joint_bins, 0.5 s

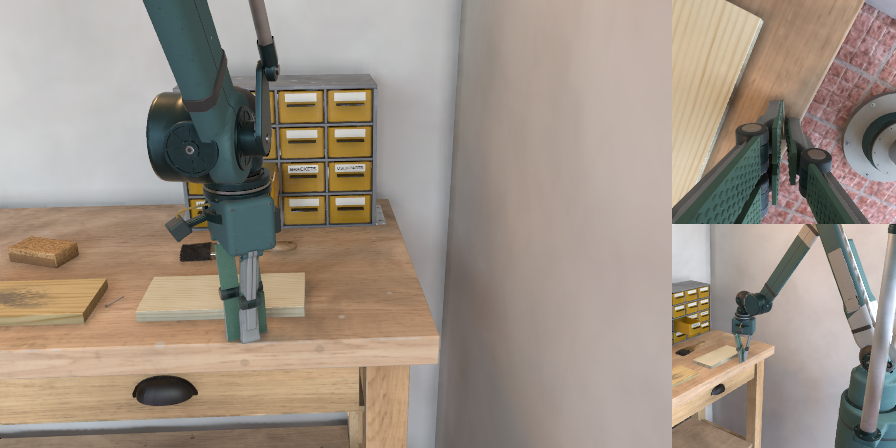R joints 9 30 144 0 90 57, 740 -118 21, 0 0 -100, -91 -41 0, 4. Torso joints 186. Camera -25 -220 480, 93 -3 -37, -4 -100 -1

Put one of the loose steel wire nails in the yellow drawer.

127 124 121 128 128 128 0 128
